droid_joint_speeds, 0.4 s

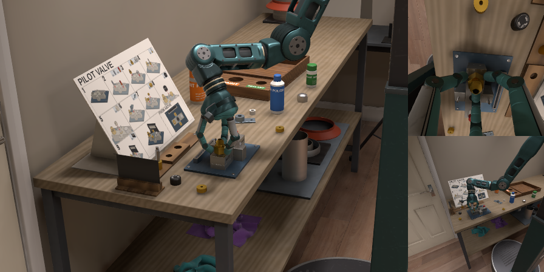R joints -41 21 74 39 -108 76, 334 310 916, 0 1 -100, 89 -45 0, 36, tips 0 -27 152, 23 13 152, -23 13 152. Torso joints 829. Base. Camera -198 1774 1636, 34 -85 -40, -94 -35 -3

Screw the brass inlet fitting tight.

[-0.02, 0.08, -0.12, -0.09, -0.17, -0.32, 0.82, 0.000, 0.014, 0.001, -0.007, -0.005, 0.000, 0.011, -0.006, 0.000, 0.000, 0.000, 0.000, 0.000]
